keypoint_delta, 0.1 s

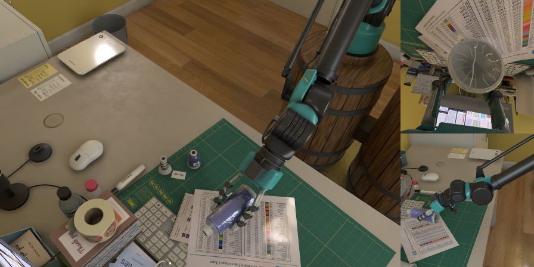R 64 743 342, -56 67 -49, 66 0 -75, 56. Camera 834, 0 78 62, 100 0 0

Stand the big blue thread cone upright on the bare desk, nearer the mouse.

R501493502502499496497499503
